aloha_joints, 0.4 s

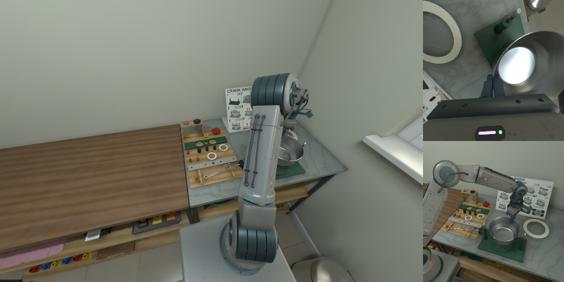R joints 20 38 -35 87 19 68 53, 450 -371 164, -10 5 -99, -93 36 11, 4. Torso joints 534. Base. Head -14 46. Camera 2 130 697, 68 -17 -72, -25 -97 0
[0.346, 0.658, -0.607, 1.516, 0.337, 1.193, 0.930, 0.03, 0.534, 0.000, 0.000, 0.000, -0.248, 0.799]

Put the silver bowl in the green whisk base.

[0.357, 0.734, -0.571, 1.577, 0.375, 1.070, 0.910, 0.00, 0.534, 0.000, 0.000, 0.000, -0.248, 0.798]
